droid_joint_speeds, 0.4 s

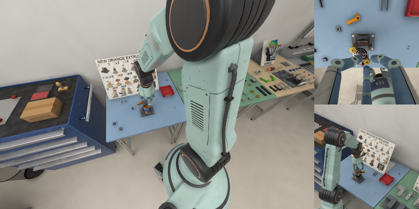R joints 7 10 122 1 40 136, 376 -46 142, 0 0 -100, -81 -59 0, 23, tips 0 -19 146, 17 10 147, -16 10 146. Torso joints 287. Base. Camera 28 164 678, 45 -36 -82, -63 -77 0

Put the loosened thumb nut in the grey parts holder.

[0.00, 0.01, 0.00, -0.01, -0.01, 1.07, 0.84, 0.000, 0.000, 0.000, 0.000, 0.000, 0.000, 0.000, 0.000, 0.000, 0.000, 0.000, 0.000, 0.000]
